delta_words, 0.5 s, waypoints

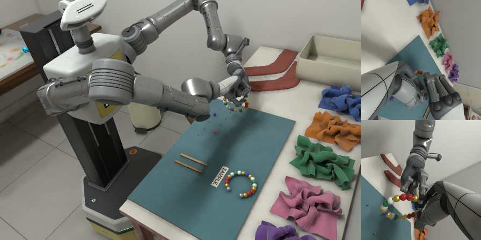R 174 664 866, 66 75 -4, 57 -47 67, 1, tips 18 38 122, 19 63 123, 7 47 77, -10 43 69. L 135 648 891, -45 7 -89, -55 -81 21, 1, tips 17 -38 134, 17 -63 135, 7 -49 68, -11 -47 60. Camera 786, -7 65 76, 99 11 0

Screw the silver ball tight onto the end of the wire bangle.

R left 1 down 2 near 2 tipaway 26 cw 31 tipright 2 close 1t500507498i501494497m500500495r500501495 L right 0 close 1t507485495i503517493m500500500r500500500
